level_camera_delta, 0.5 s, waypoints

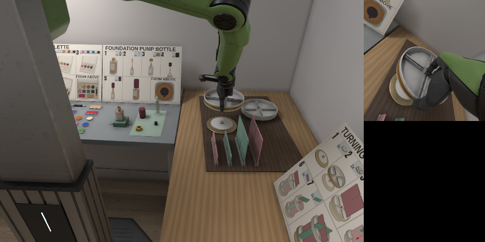R 167 518 911, 8 100 0, 20 -2 98, 44, tips 16 5 124, 15 85 125, 6 45 63, -10 43 56. Base. Camera 670, 0 55 83, 100 0 0

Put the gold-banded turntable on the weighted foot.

R500515500500500500485t501522498i502478498m500500500r500500500 B500500500
